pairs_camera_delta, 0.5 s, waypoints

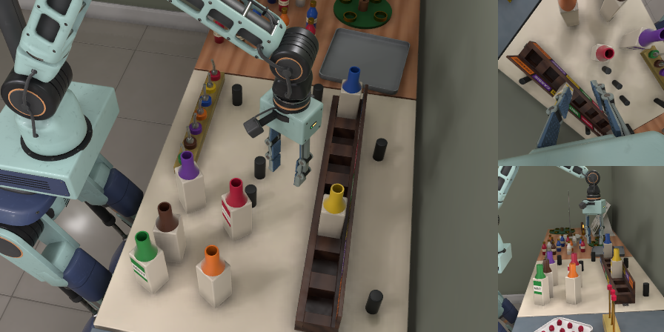R 74 4 1146, 1 63 77, -78 -48 40, 48. Base. Camera 1903, 0 -63 -77

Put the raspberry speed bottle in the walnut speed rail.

position x=-88 y=-1 z=+11 rotation rx=+0.1 ry=-16.7 rz=-19.6
